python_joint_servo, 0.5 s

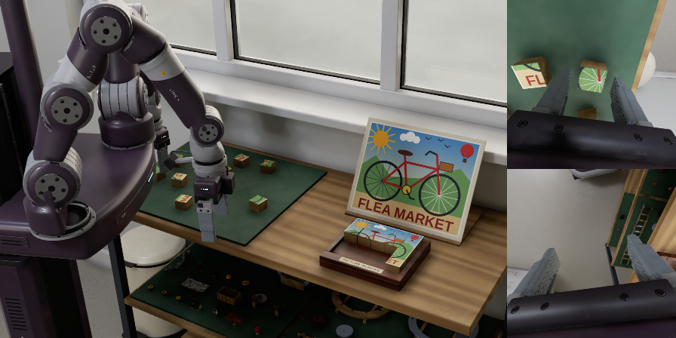R joints -22 20 1 130 0 29 22, 341 -74 251, 0 0 -100, 0 100 0, 94. L joints 102 23 66 75 -1 17 -39, -9 510 53, 0 -1 -100, -88 47 0, 56. Torso joints 748. Base. Camera 739 -1333 1085, -21 85 -48, 98 21 -6
right.servo_j([-0.384, 0.348, 0.023, 2.274, 0.000, 0.498, 0.385])
right.gripper.move(0.094)
left.servo_j([1.782, 0.395, 1.151, 1.315, -0.016, 0.289, -0.682])
left.gripper.move(0.056)
torso.move(0.748)
base.move(0.000, 0.000, 0.000)

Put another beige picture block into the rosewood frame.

left.servo_j([1.781, 0.451, 1.158, 1.278, -0.015, 0.258, -0.683])
left.gripper.move(0.029)
